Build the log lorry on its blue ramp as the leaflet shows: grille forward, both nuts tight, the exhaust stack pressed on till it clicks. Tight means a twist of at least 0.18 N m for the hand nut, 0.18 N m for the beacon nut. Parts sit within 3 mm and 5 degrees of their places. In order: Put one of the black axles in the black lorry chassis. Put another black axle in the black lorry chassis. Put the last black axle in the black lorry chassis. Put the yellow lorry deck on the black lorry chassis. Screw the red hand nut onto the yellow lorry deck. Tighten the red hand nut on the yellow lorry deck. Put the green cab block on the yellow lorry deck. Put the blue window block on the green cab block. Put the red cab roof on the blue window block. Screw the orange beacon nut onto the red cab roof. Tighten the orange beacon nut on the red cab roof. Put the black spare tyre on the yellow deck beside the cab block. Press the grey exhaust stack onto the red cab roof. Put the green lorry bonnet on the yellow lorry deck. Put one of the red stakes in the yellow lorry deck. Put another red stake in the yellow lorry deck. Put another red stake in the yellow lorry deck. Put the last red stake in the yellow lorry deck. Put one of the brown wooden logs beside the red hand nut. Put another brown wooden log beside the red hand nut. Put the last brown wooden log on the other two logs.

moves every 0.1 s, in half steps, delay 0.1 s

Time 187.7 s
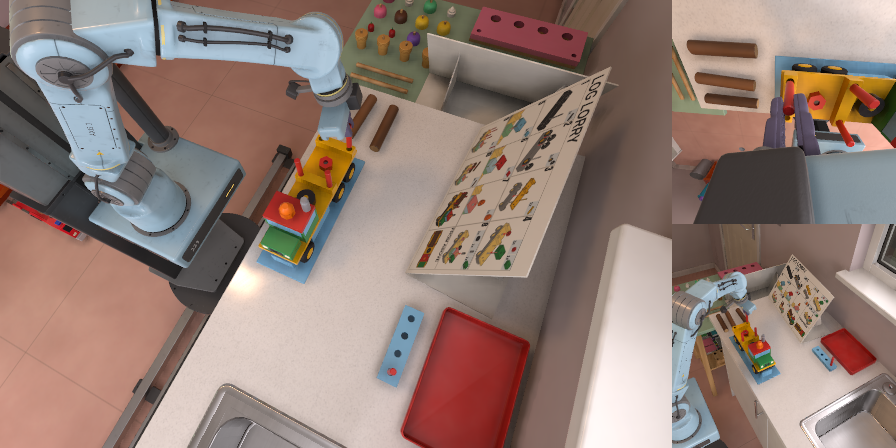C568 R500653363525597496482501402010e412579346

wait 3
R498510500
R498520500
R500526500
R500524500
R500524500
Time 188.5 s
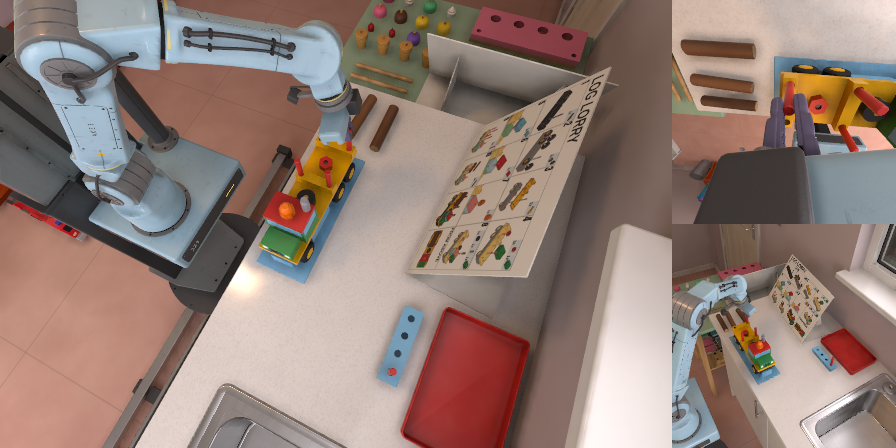C568 R500657363525597496482501402010e413580346

R500522500e510506492
hold
R500504498
hold
hold
hold
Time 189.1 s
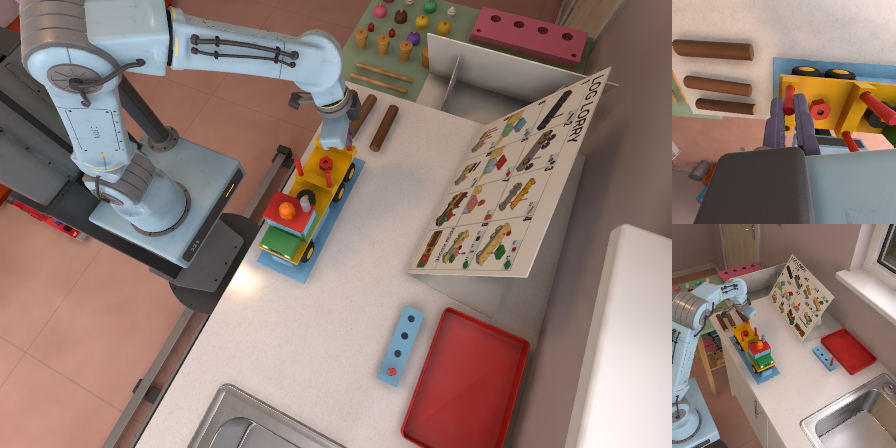C568 R500661363525597497482501402010e415580345

R500502500
R500502502500500500510
R500502502500500500506
hold
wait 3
R496476502
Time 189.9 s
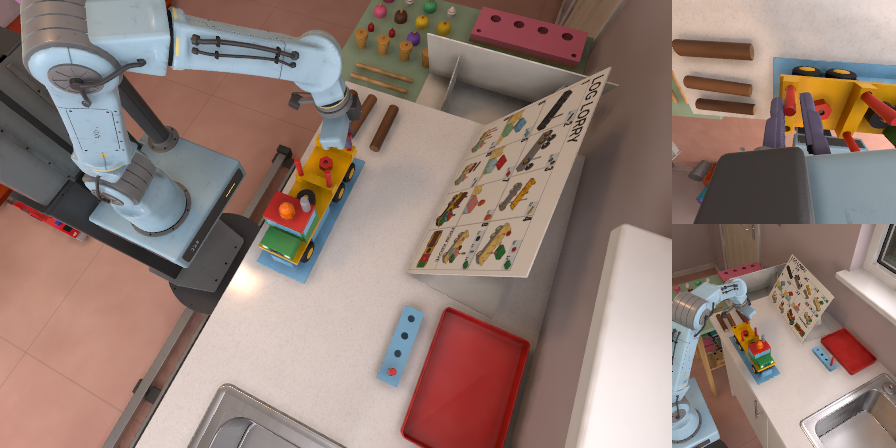C568 R500661364525597497482501402016e415580345

R492452496
R498454462500502500500
R511470422500504500500
R519492396500506502500
R518506382500508500500
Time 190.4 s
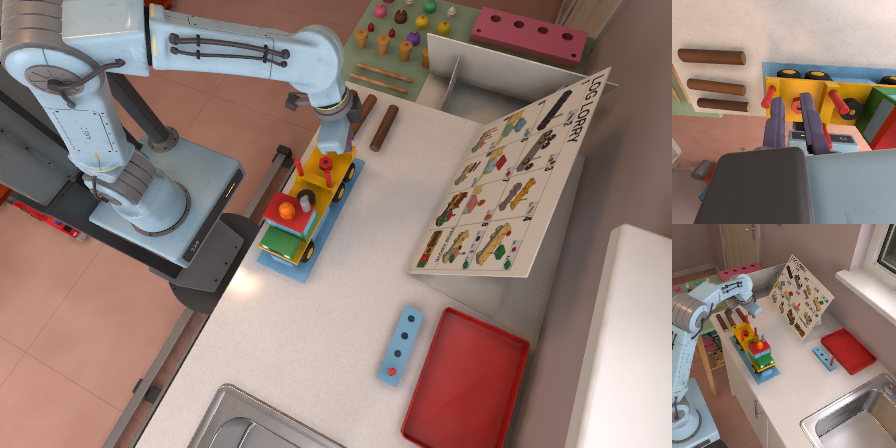C568 R501652353525597496480501402016e411579343

R520514374500510500500
R520514374500510500500
R520514376500508500500
R518514376498508500500
R518514376498508500500
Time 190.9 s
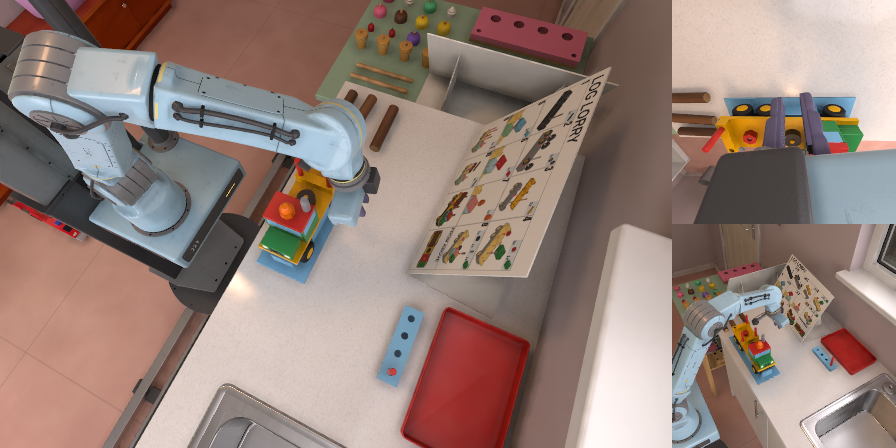C568 R506655318524597494472501404016e415583331

R520514376500508500500
R520514374500510500500
R520512376500510498504e527544436
R520512378500508498500
R518514376498508500500
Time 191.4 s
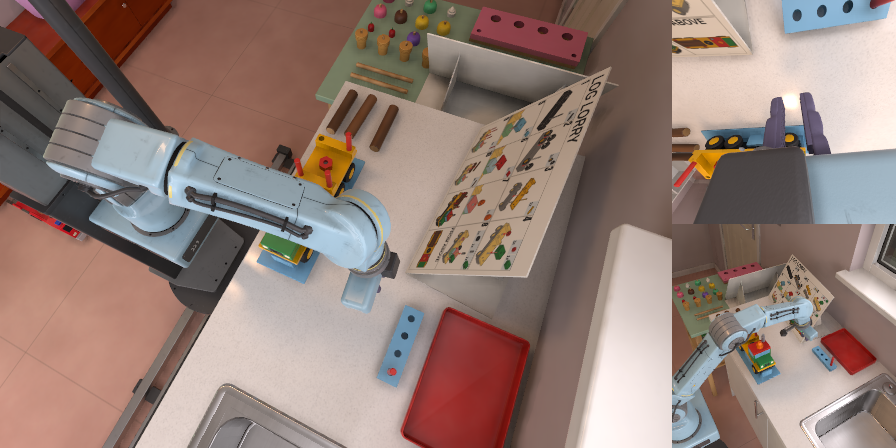C568 R512659284523597492464501407019e423593315

R520514378498508500500
R518516380500508500500
R515528404500508500500
R511538432
R506534466500502498500
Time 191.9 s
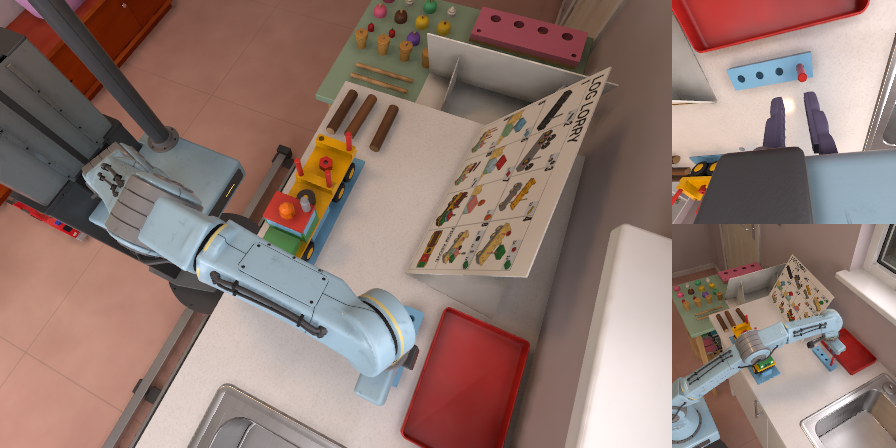C568 R516665254522597490458500409020e433611300

R500524490
hold
R502502502
hold
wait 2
R500514500
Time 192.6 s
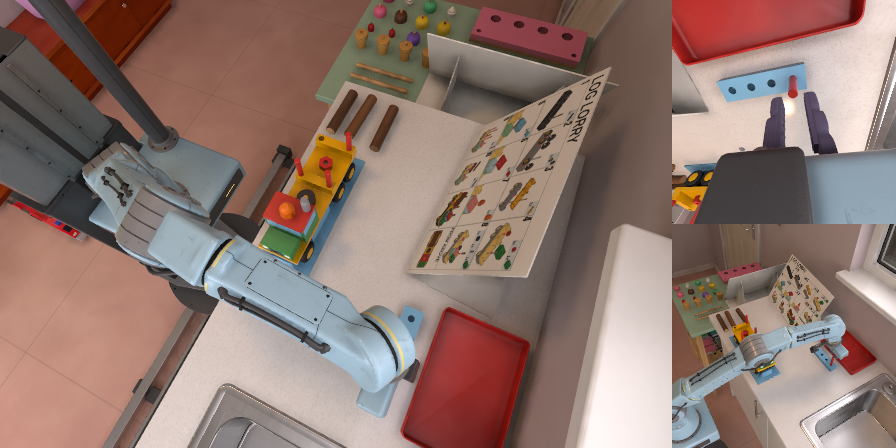C568 R517669251522597490458500409020e435615297

R500528500500500502500
R502538500
R502536500
R498526496
R496514494
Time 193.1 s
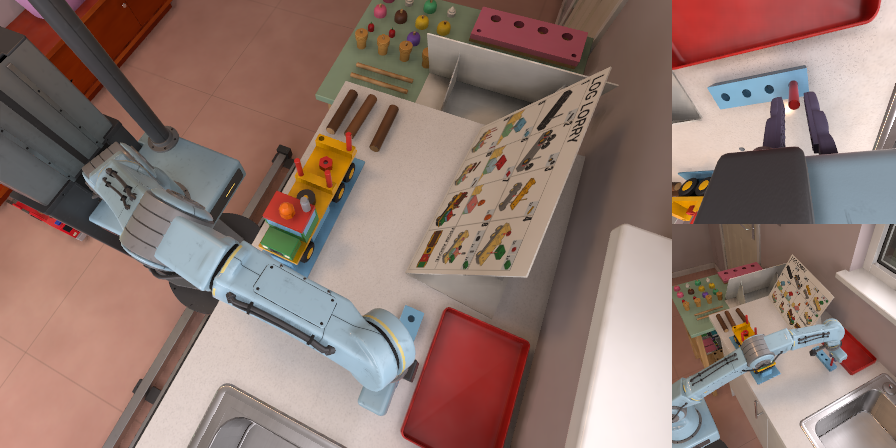C568 R517676251521597490458500409020e436617296

R498506498
R500502500
hold
hold
R500500500500500500479
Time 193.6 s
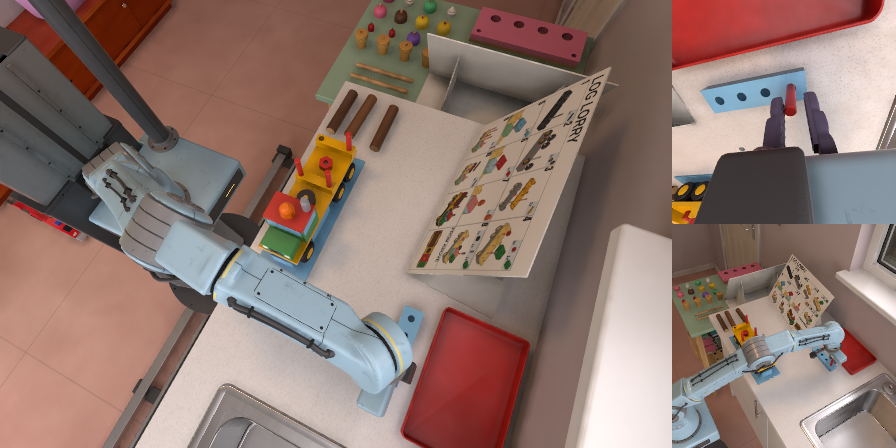C568 R517678250522597490458500409020e435618296

hold
hold
hold
hold
hold
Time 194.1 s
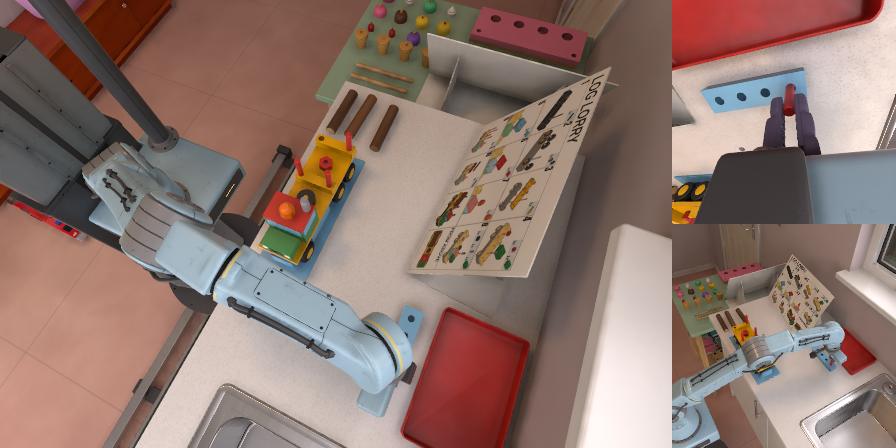C568 R517678250522597490458500409010e435618296

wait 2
R500476500
R498448504
R494422524
R489414548
R481428580
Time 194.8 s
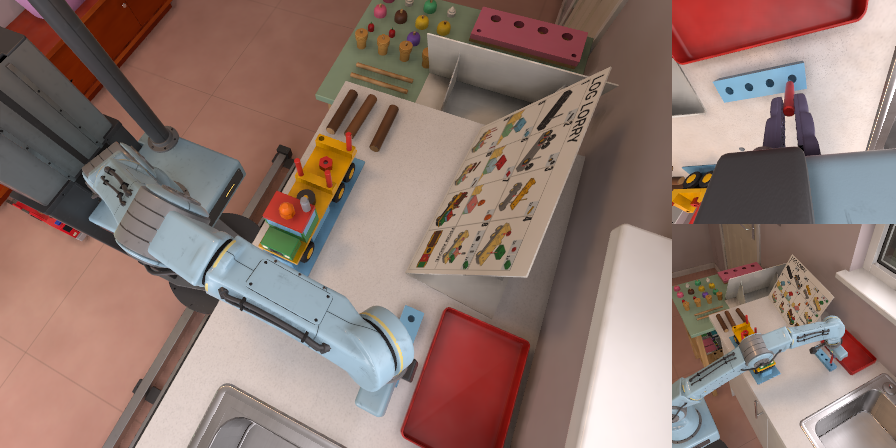C568 R516668253522597490457500409010e434614298

R473452604e451416555
R469466616e449420559
R469470614e453432563
R470472618e455440565
R470470620
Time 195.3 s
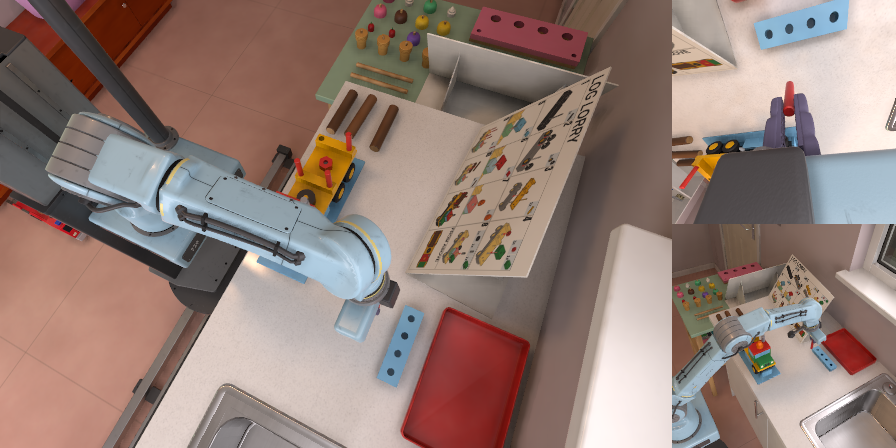C568 R509655279522597490457500410010e422593313

R469470616
R469472614
R471472616
R471470616
R469470616
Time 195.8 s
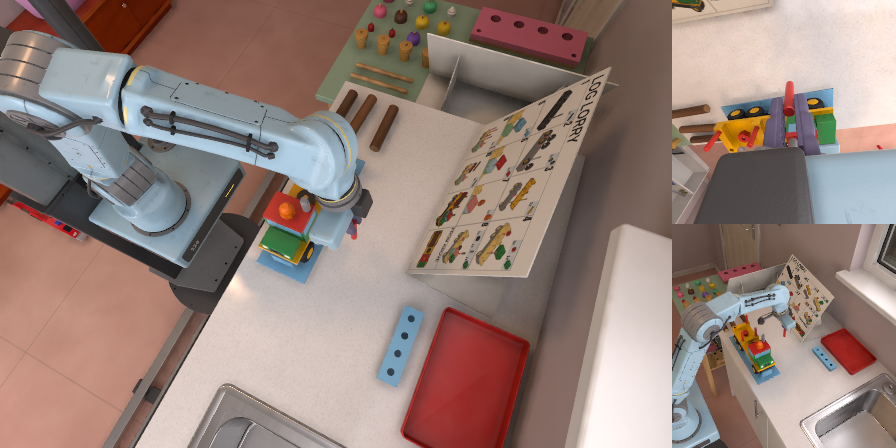C568 R501647312522597490457500410010e411581331

R469470614
R471472614
R471472616
R470474618498500500500
R469484612
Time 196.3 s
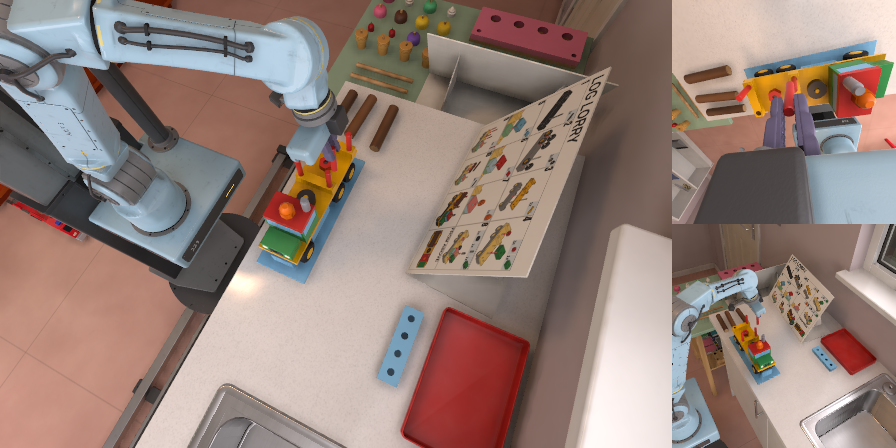C568 R492638344522597490457501410010e401575345

R473514604
R477546590
R485566560
R492570528
R498552506
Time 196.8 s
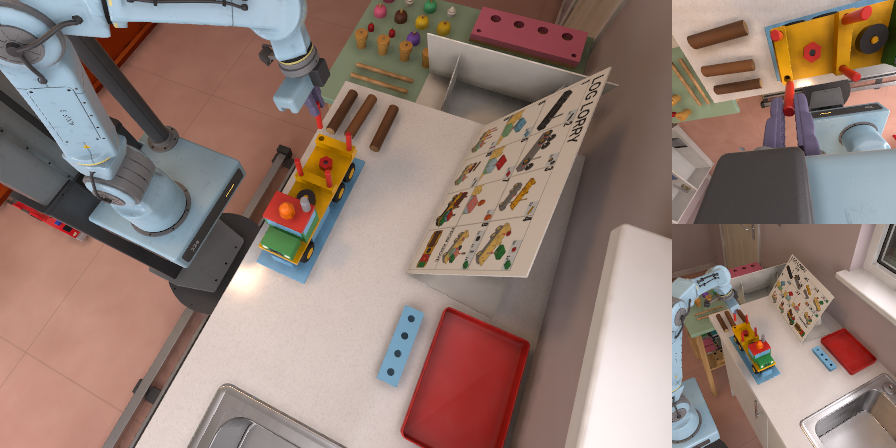C568 R485645370522597489457500410010e399574351

R500530502
R500512500
hold
hold
hold
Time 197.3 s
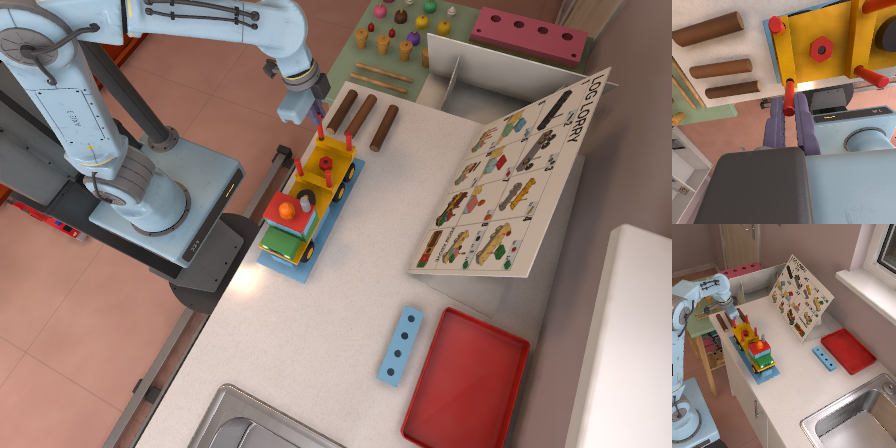C568 R485653371522597490457500410010e402575351

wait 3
R500510500
R498520500
R500524500
R500524500
R500524500
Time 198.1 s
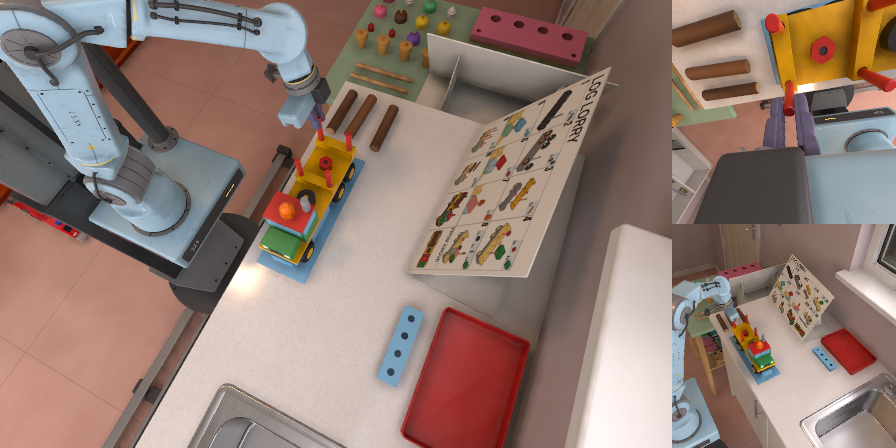C568 R485657371522597489457500410010e403575351

R498520500
R500512502
R500504500
R500500500
hold
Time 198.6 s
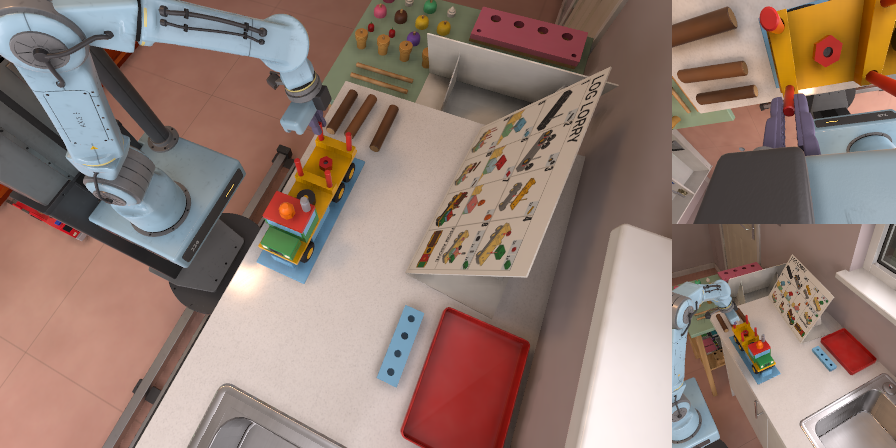C568 R485661371522597489457500410010e405576351

hold
hold
R502500502502500500510
R502500502502500500506
hold
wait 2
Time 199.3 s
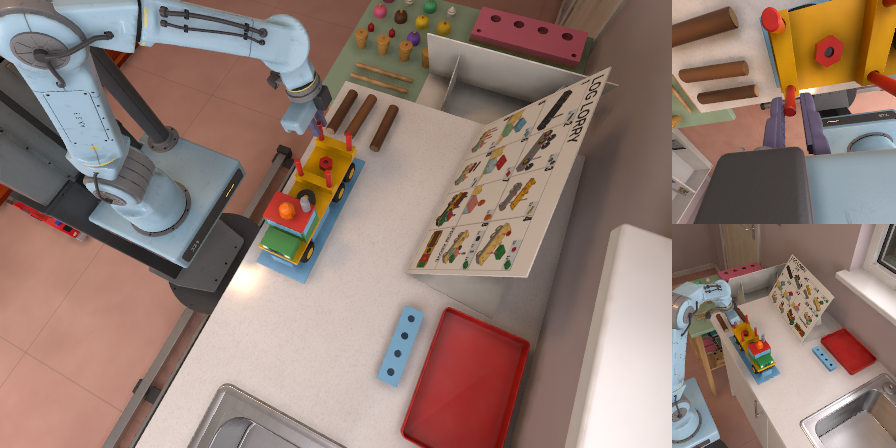C568 R485661371522597490457501410016e405576351

hold
R494478502
R492454506500498500500
R498434514500488502500
R512436522500472504505
R529476540502444508500e534512484
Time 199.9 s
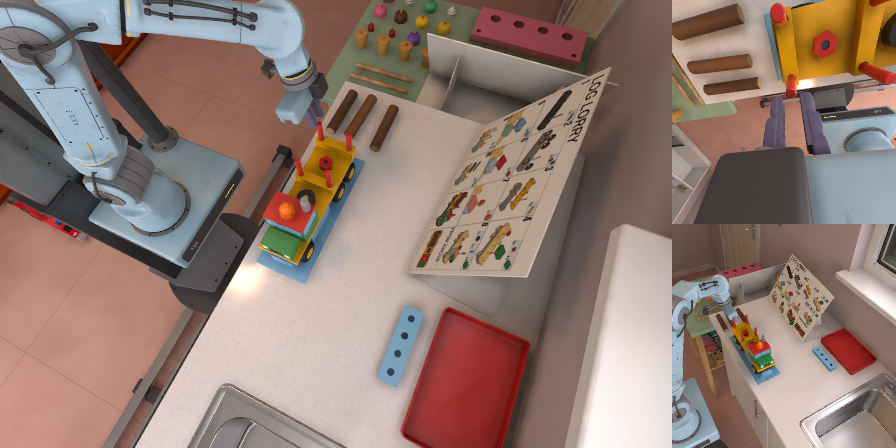C568 R484652373522597491461501408016e401575351

R537526556502420514507
R545554561500410516500
R541554565498410514504
R539552564496410514500
R541558561494410514504
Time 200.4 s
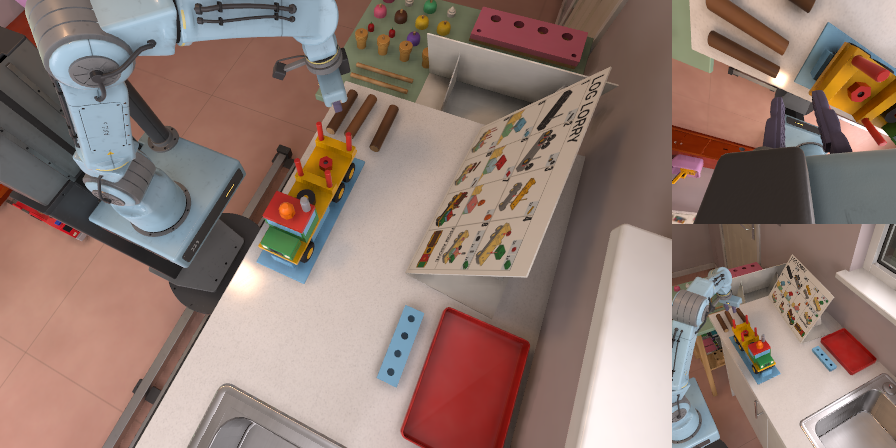C568 R494657387512599503530499405030e419582348

R541566557492414510500
R535574550492424508500
R522574532496450504500
R510568516498476500500
R502548506498492500500
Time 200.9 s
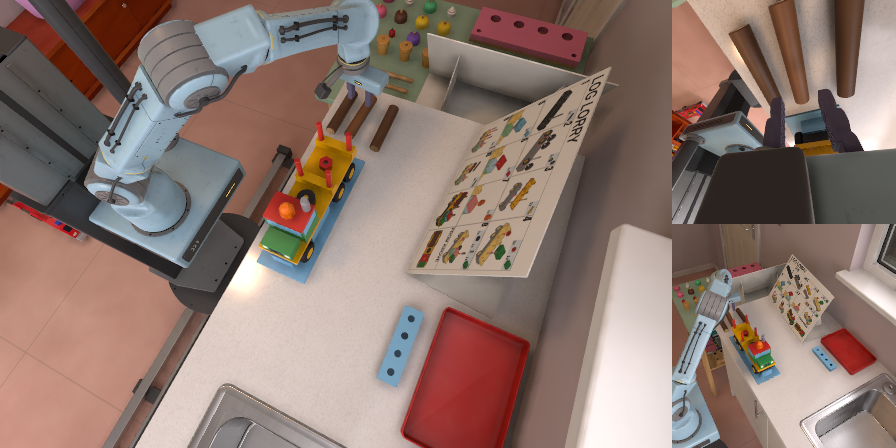C568 R503675401500600500585500448034e442599352

R500526502500498500500
R500512498
hold
hold
hold
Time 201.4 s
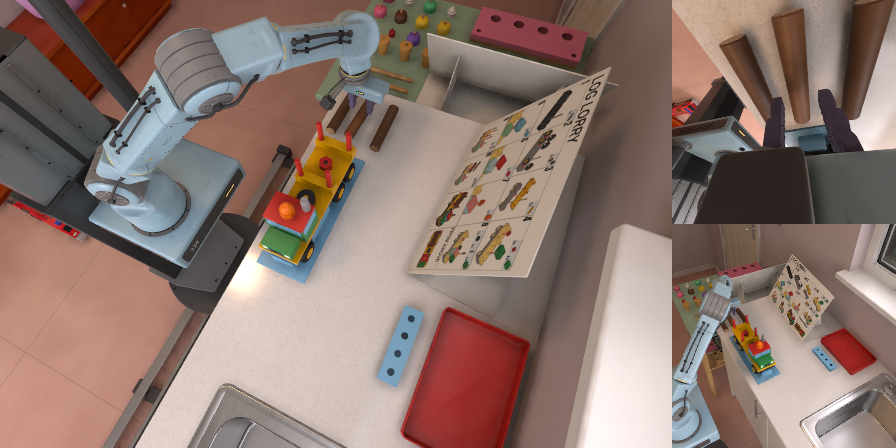C568 R504683402500600500587500451034e445602353

hold
hold
R500520500
R500540500
R502542500e516520496
R504530498e514516496
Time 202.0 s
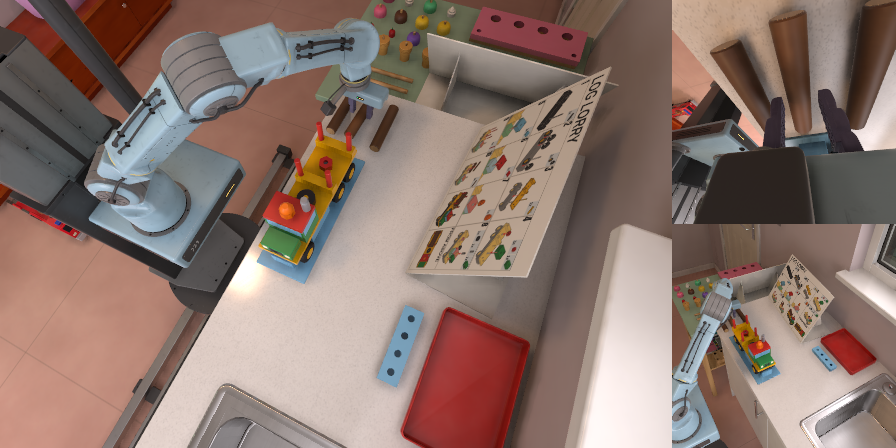C568 R504688402500600500587500451034e446604353

Re508508498
R502504500
hold
hold
R498500500498500498490
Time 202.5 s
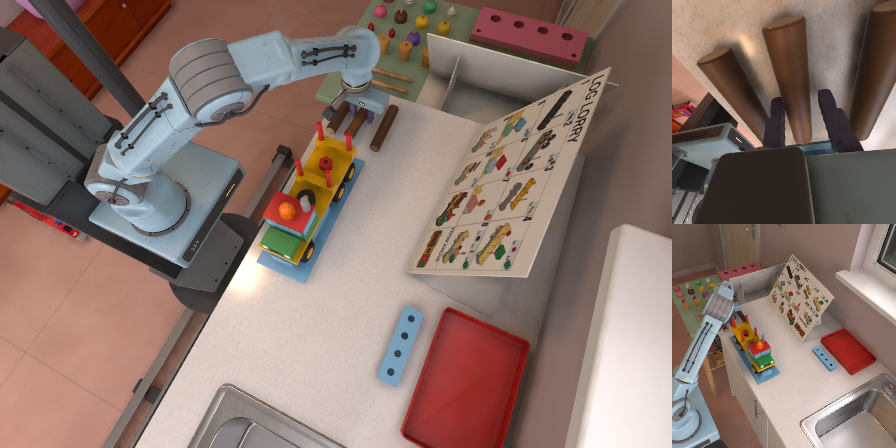C568 R504691401500600500587500451034e448606352

hold
R500500500500500500500
hold
R500500500500500500496
hold
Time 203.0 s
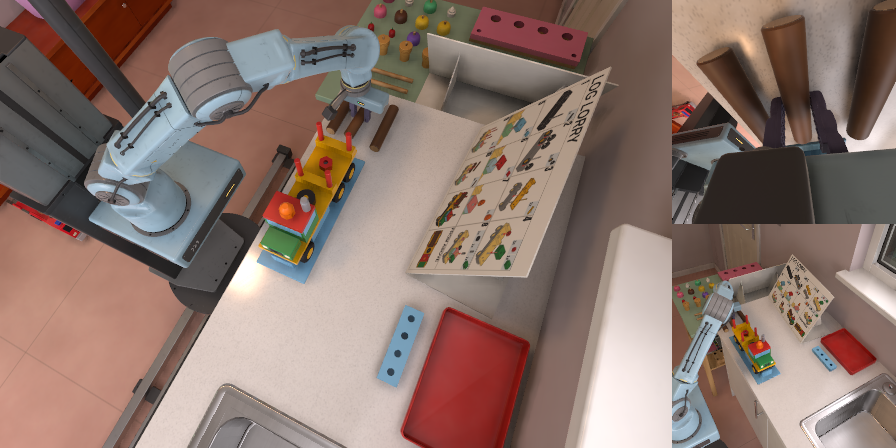C568 R504691401501600499587499451026e448606352

hold
hold
R500476500
R500446500
R500414498
R500392494
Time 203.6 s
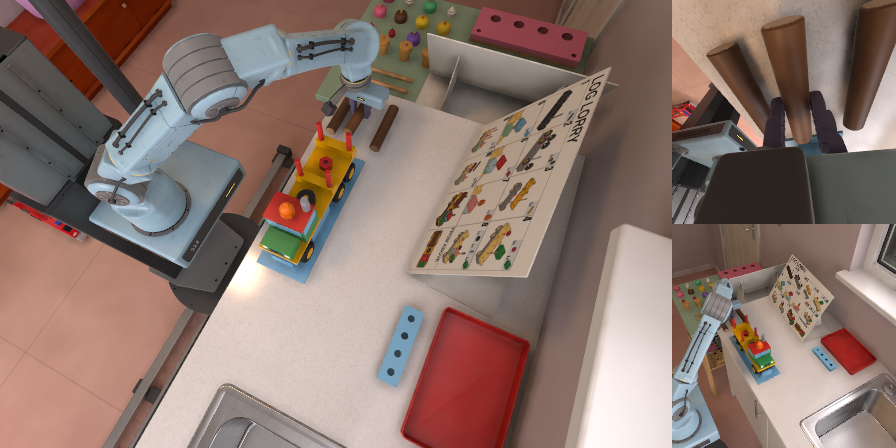C568 R504685401501600499587499451026e446603353

R490386482
R480390464
R467406438500498502500e440452463
R455428417500496502500
R449456401500494500500
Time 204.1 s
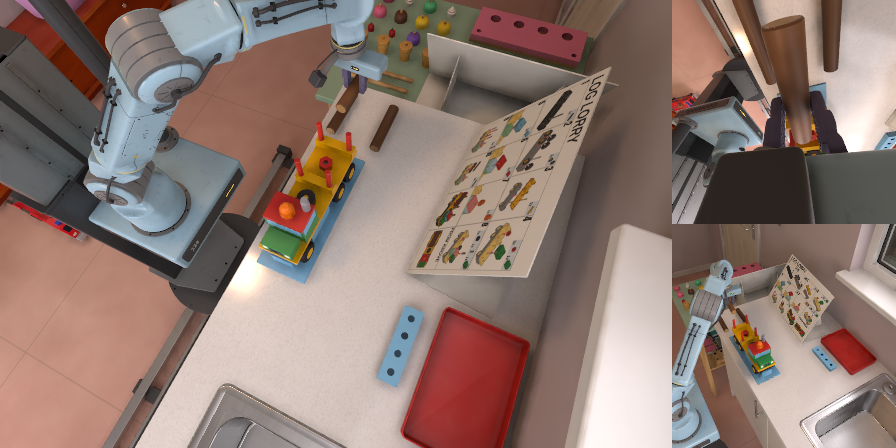C568 R500656393501600500587499451026e433591348

R443472395500494500500
R441482393500496502500
R443488397500496502500
R457512421
R473536448498498500500
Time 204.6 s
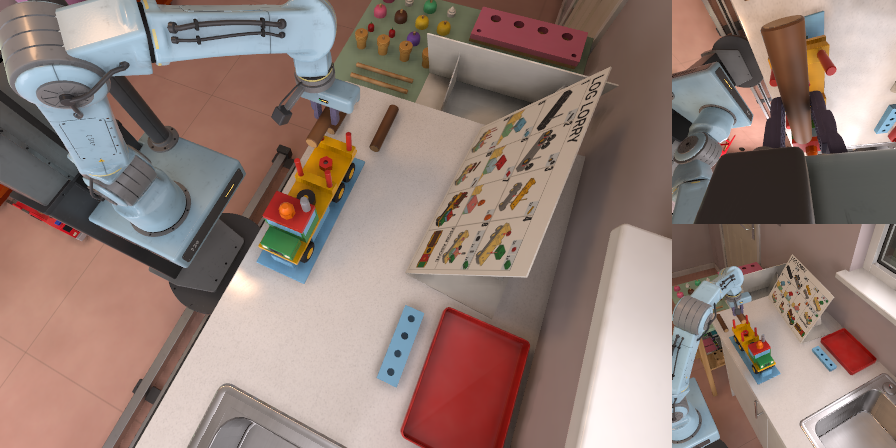C568 R485648365500600500590500456026e410579338

R488540474
R494526492500498500500
R500512500
R502504500
hold
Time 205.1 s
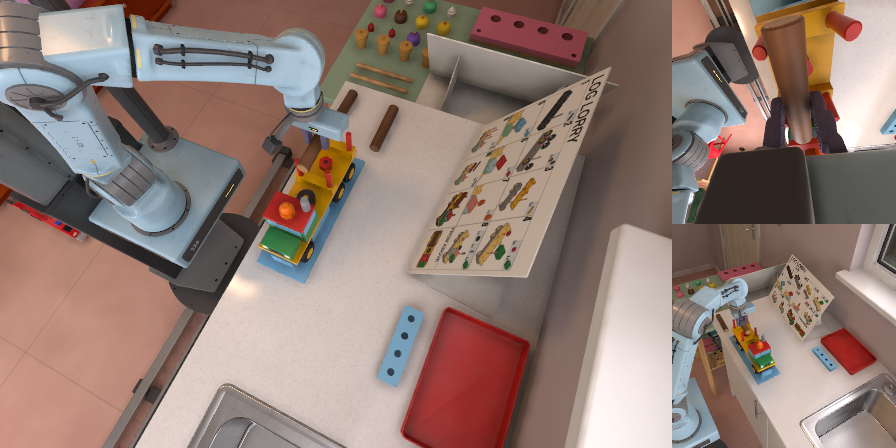C568 R481656358500600500590500457026e407578336

hold
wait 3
R498520500
R496540500
R498546500
R498540500
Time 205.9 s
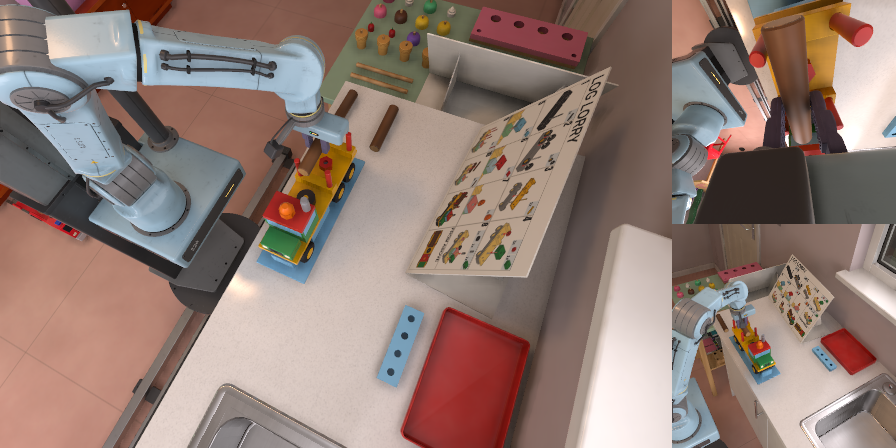C568 R481660358500600500590500457026e408579335

R498530500
R500520500
hold
R500502500
hold
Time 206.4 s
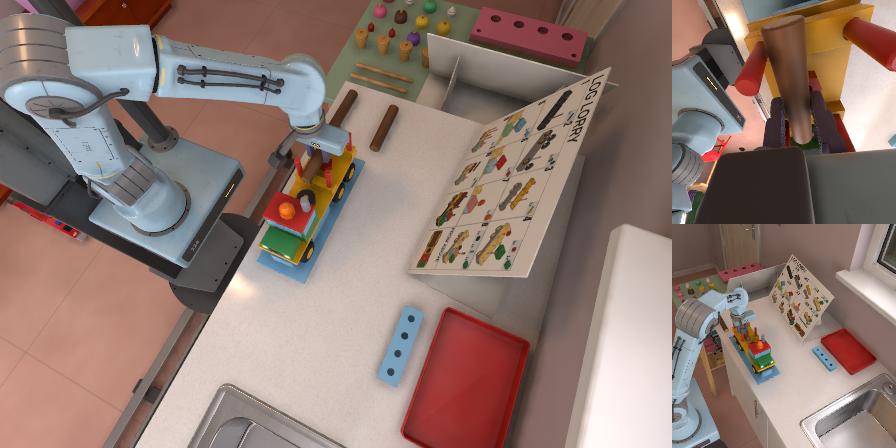C568 R480667358500600500590500457026e411580334

R500500500
hold
hold
R500500500500502500510
R500500500500502500505
R500500500500500500500
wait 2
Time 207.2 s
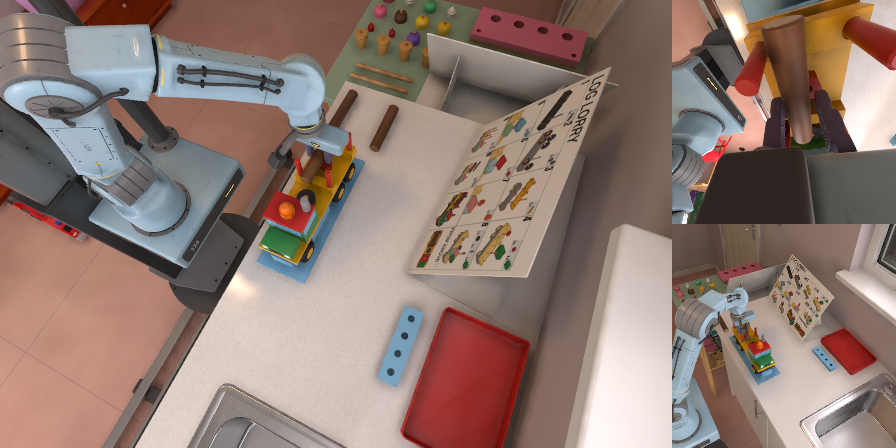C568 R480667358500600500590500456031e411580334

R498500502
hold
hold
hold
R500476500
R500446500e478490504
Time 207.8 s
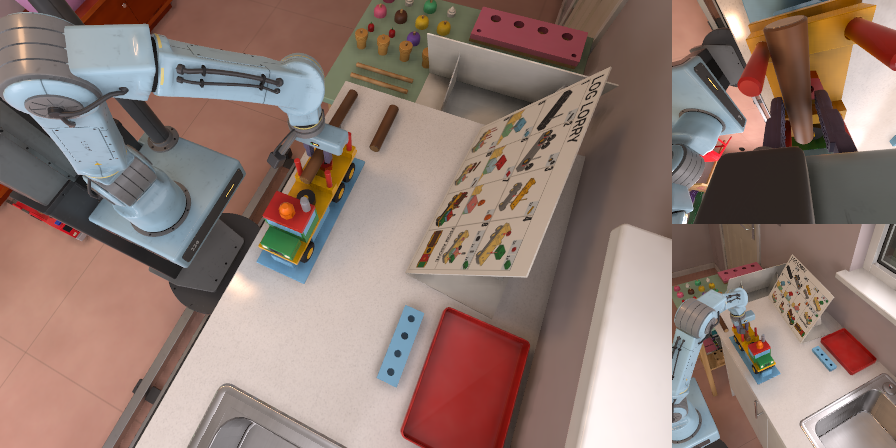C568 R480667358500600500590500456031e411580334

R502414504e470488508
R514404510
R542440537
R573492565
R589534577
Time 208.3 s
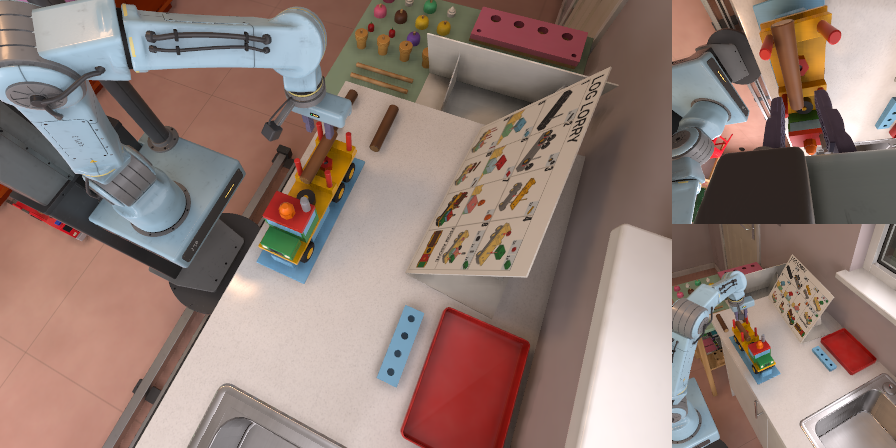C568 R484648362501600500590499456031e408579337

R587548579500498500500
R587554579
R587560577500500500504
R579574569
R565586557
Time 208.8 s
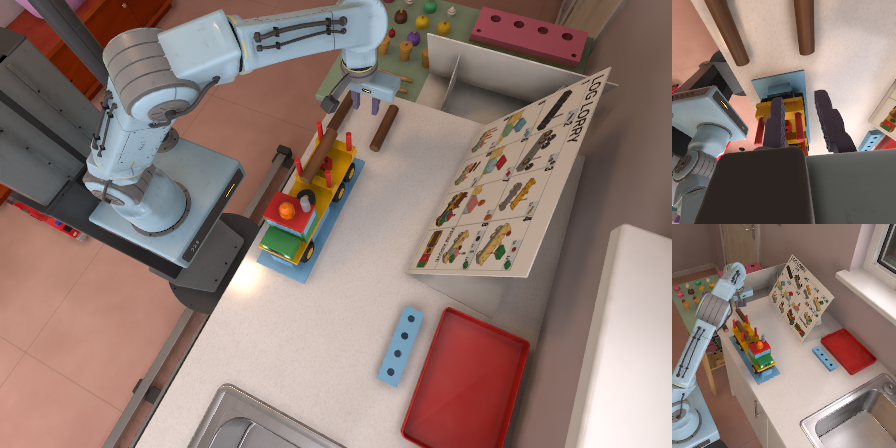C568 R508660383500600500590500457031e437595344

R540588537
R520580520
R508556508
R502534502
R498514500
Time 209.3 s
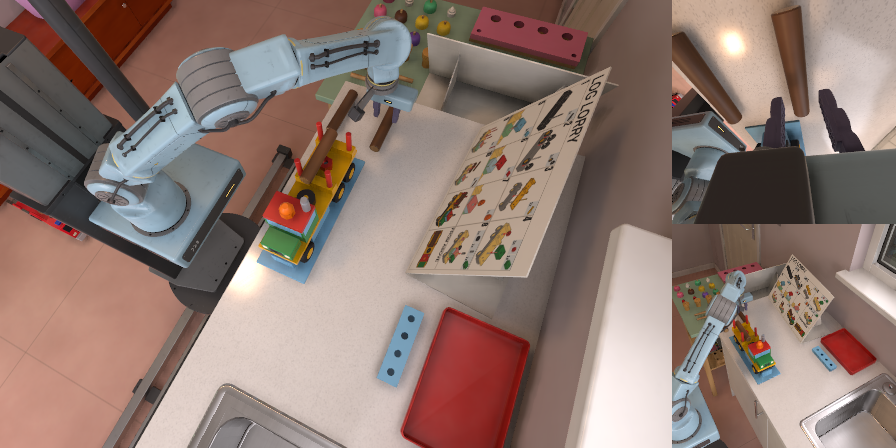C568 R518681392500600499590500457035e451609350

R500504500
Re502502492
hold
hold
hold
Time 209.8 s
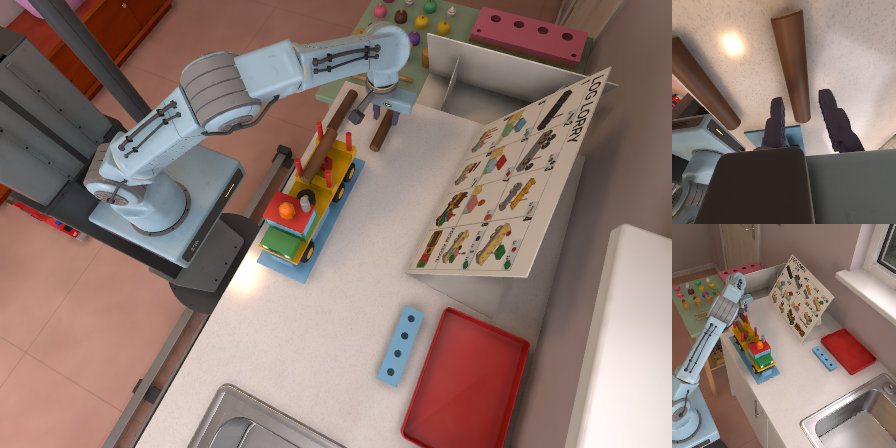C568 R518682392500600499590500457035e451609349

R500520500
R500540500500498500500
R502542500
R504528498
hold
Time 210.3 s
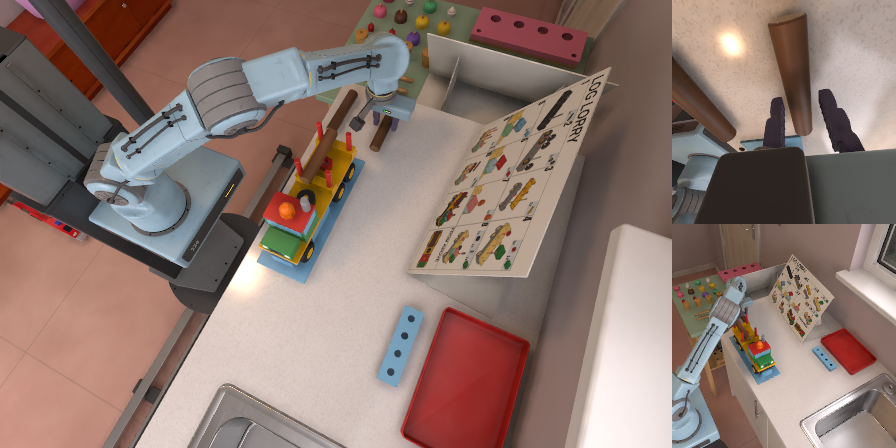C568 R518689392500600499591500458035e453612349

R502504498
R500500500500500500489
R500500500
hold
hold
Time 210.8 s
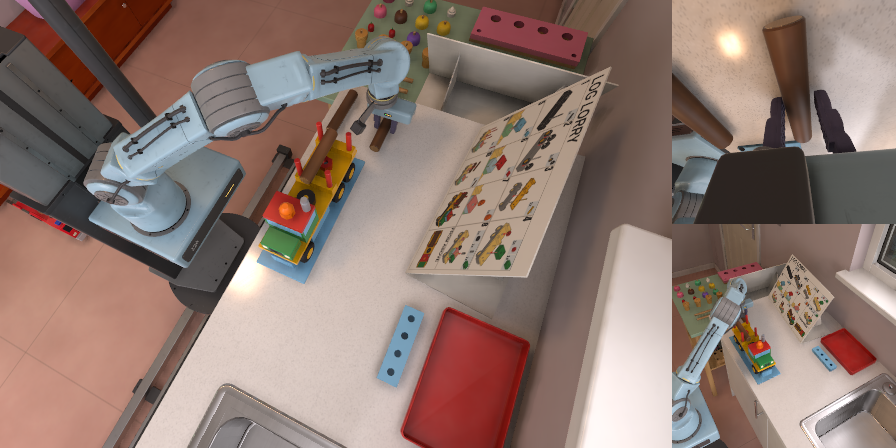C568 R518691391500600499591500458026e454613349

R500500500500500500496
hold
hold
R500474500
R500444500
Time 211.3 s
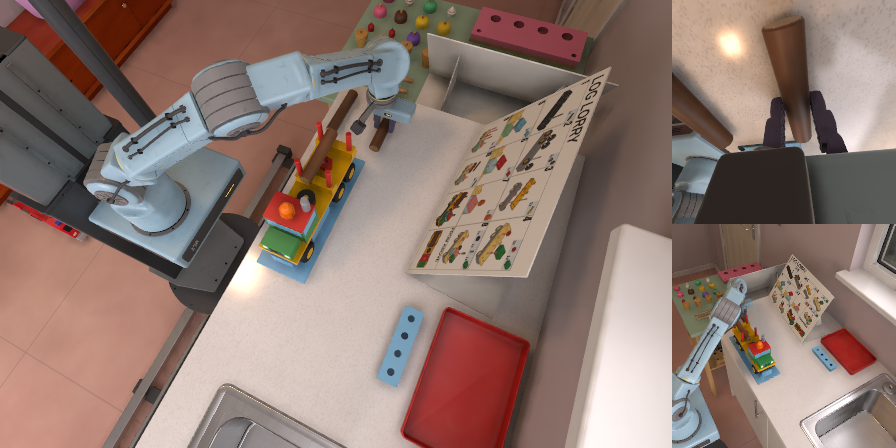C568 R518691391500600499591500458026e454613349

R500412500
R500390498
R494378492502500504500
R486380484504500510500
R467396460510500522500e480480480
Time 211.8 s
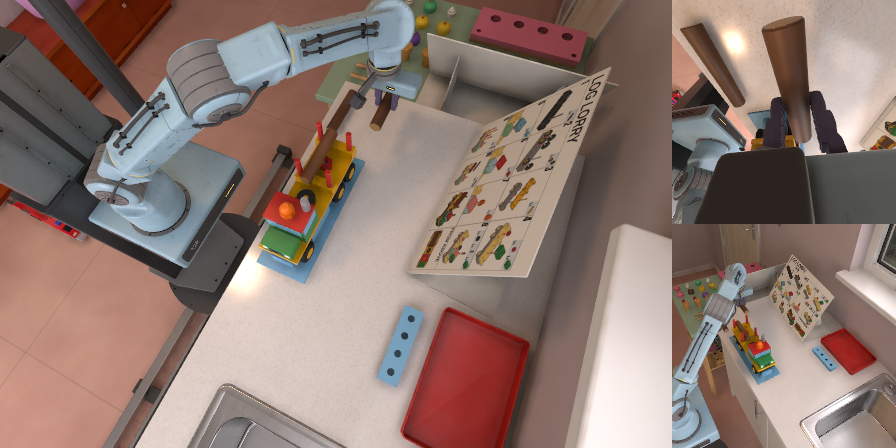C568 R518666391499600500591501458026e447604351

R445418437516500536500e483486458
R429450415523502546500e483490440
R419478409527500554500
R415494401527500558500
R419502403527500556500
